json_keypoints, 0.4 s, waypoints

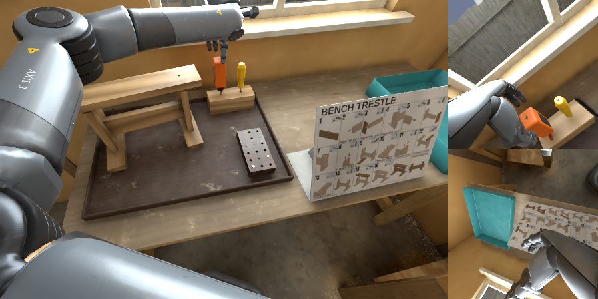R 616 -427 1239, 100 3 0, 0 0 -100, 90, tips 17 -7 124, 28 99 125, 6 100 124, -17 101 121. L 769 226 1097, 1 0 -100, -88 -47 -1, 62, tips 17 -8 123, 27 -86 125, 6 -86 125, -16 -87 121. Base. Camera 121 20 1461, 57 17 -80, 29 -96 0
{"right": {"points": [495.7, -430.0, 1238.3, 615.5, -427.1, 1293.7, 615.9, -426.8, 1183.8], "thumb": [16.5, -6.6, 123.7], "index": [28.4, 99.5, 124.9], "middle": [5.6, 100.3, 124.3], "ring": [-17.4, 100.7, 121.4]}, "left": {"points": [768.4, 226.7, 1216.5, 733.3, 207.1, 1096.3, 805.5, 245.4, 1096.7], "thumb": [16.9, -7.9, 123.3], "index": [27.1, -85.9, 124.8], "middle": [5.6, -86.4, 124.7], "ring": [-16.1, -86.6, 121.3]}, "base": [0.0, 0.0, 0.000]}

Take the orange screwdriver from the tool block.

{"right": {"points": [495.7, -429.4, 1238.4, 615.4, -426.5, 1294.1, 615.9, -426.2, 1183.7], "thumb": [16.4, -6.6, 124.2], "index": [28.5, 99.5, 124.9], "middle": [5.6, 100.6, 124.6], "ring": [-17.7, 100.5, 121.5]}, "left": {"points": [769.2, 236.6, 1128.4, 735.1, 216.6, 1007.9, 807.7, 254.4, 1008.9], "thumb": [16.9, -7.8, 123.3], "index": [27.4, -86.1, 124.9], "middle": [5.6, -86.5, 124.7], "ring": [-16.5, -86.4, 121.3]}}
